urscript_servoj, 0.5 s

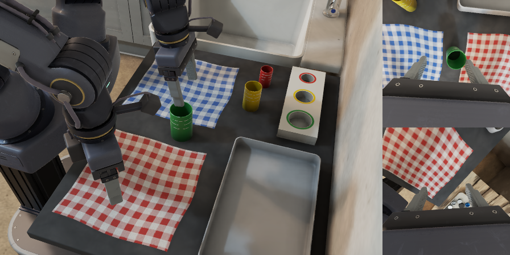R joints 7 9 3 112 -24 60 -34, 379 -284 155, 0 0 -100, 67 -74 0, 81. L joints -36 34 0 105 -31 49 56, 420 2 128, 18 0 -98, 0 -100 0, 82. Torso joints 515. Base. Camera 629 -592 676, -21 65 -73, 95 31 0
servoj([0.1250, 0.1549, 0.0523, 1.9610, -0.4155, 1.0414, -0.5963]) # right
rq_move(67) # right
servoj([-0.6215, 0.5857, 0.0026, 1.8379, -0.5327, 0.8508, 0.9782]) # left
rq_move(64) # left
set_torso([0.515])
set_base([0.000, 0.000, 0.0000])

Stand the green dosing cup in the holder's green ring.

servoj([0.1580, 0.1333, 0.0466, 2.0209, -0.4236, 0.9934, -0.7481]) # right
servoj([-0.6946, 0.6276, -0.0019, 1.8384, -0.5510, 0.8231, 1.0728]) # left
rq_move(71) # left
set_base([0.000, 0.000, -0.0005])
